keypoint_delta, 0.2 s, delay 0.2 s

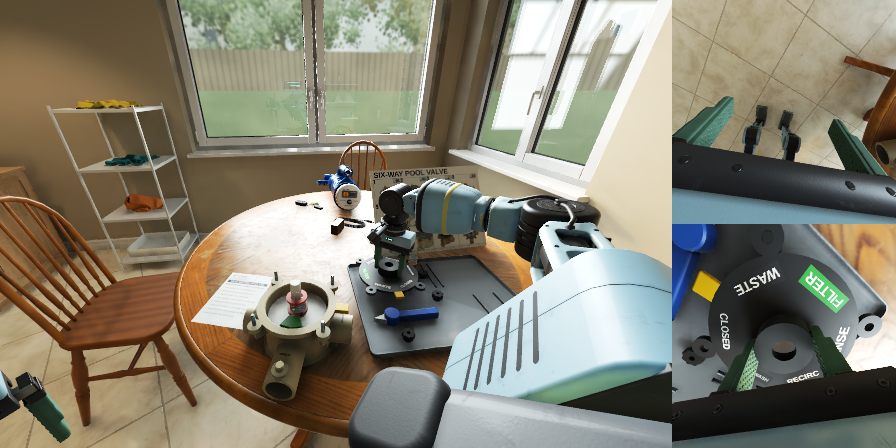R 151 447 604, -1 100 1, -84 -1 54, 58. L -351 342 108, 0 100 0, 56 0 83, 110. Base. Head -56 27. Camera 1270, 0 45 89, 100 0 0

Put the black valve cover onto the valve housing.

R477415484499501528497501470 L500500500 B500500500 E500499
